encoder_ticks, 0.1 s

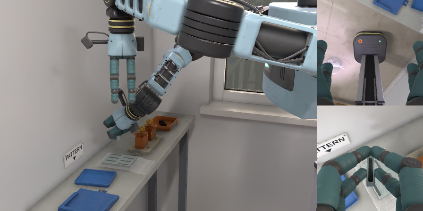R joints 68 49 -100 104 23 -92 -150, 523 -331 133, 47 -60 -64, -79 -62 0, 0, tips 19 -6 130, 19 8 131, -19 13 131, -19 -12 131. L joints 103 12 -88 78 -78 97 -23, 485 1 360, 0 0 -100, 0 -100 0, 112, tips 19 66 131, 19 -66 131, -19 -66 131, -19 66 131. Torso joints 788. Base. Camera 478 938 618, -8 -95 -30, -100 8 1
2822,2610,911,3231,2308,1005,345,0,19,-6,130,19,8,131,-19,13,131,-19,-12,131,3220,2190,1045,2938,1155,3152,1782,112,19,66,131,19,-66,131,-19,-66,131,-19,66,131,788,0,0,2048

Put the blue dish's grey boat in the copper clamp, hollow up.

2802,2632,943,3204,2365,923,423,0,19,-3,130,19,4,129,-19,7,129,-19,-6,129,3220,2190,1045,2938,1155,3152,1783,112,19,66,131,19,-66,131,-19,-66,131,-19,66,131,788,0,0,2048
